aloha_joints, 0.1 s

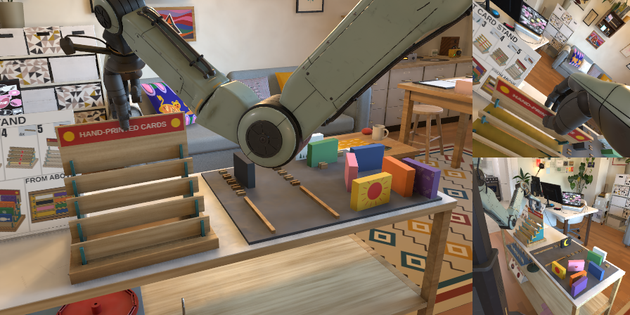R joints 14 36 94 -26 -99 32, 705 -236 268, 1 -3 -100, 53 -84 3, 19, tips 19 37 148, 31 75 150, 8 75 150, -13 48 76. Torso joints 674. Base. Camera 277 491 469, 21 -91 -35, -98 -22 -4
[0.246, 0.631, 1.641, -0.457, -1.728, 0.559, 0.16, 0.019, 0.037, 0.148, 0.031, 0.075, 0.150, 0.008, 0.075, 0.150, -0.013, 0.048, 0.076, 0.674, 0.000, 0.000, 0.000]

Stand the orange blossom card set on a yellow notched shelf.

[0.246, 0.634, 1.643, -0.457, -1.733, 0.557, 0.16, 0.019, 0.036, 0.148, 0.031, 0.075, 0.150, 0.008, 0.075, 0.150, -0.013, 0.048, 0.079, 0.674, 0.000, 0.000, 0.000]
